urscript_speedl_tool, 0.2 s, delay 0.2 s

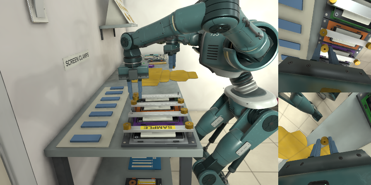R 174 219 1029, 1 100 1, -56 2 -83, 25. L -30 253 676, 0 100 1, 100 0 -3, 24. Base. Camera 343, -2 34 94, 100 7 0

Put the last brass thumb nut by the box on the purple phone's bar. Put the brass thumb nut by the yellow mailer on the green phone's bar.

speedl(in_tool([0.017, 0.227, -0.005, -0.02, -0.03, -1.90]), a=5) # right
rq_move(224) # right
speedl(in_tool([-0.056, -0.056, 0.044, 0.00, 0.00, -0.87]), a=5) # left
rq_move(224) # left
set_base([0.000, 0.000, 0.00])
